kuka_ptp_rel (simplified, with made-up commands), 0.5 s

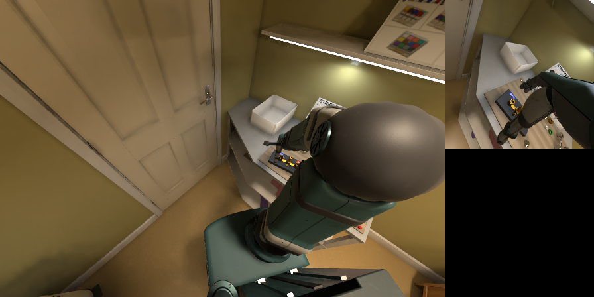R joints 34 -3 144 3 1, 390 -200 242, 0 1 -100, 83 -56 0, 96, tips 15 -12 123, 21 106 124, 4 106 125. Torso joints 655. Base. Head -12 52. Camera 14 157 821, 61 -13 -78, -21 -98 0

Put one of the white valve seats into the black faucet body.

PTP_REL {A1 0.15, A2 0.03, A3 -0.04, A4 0.00, A5 -0.12}
SET_base({forward 0.0, left 0.0, turn_left -17.27})
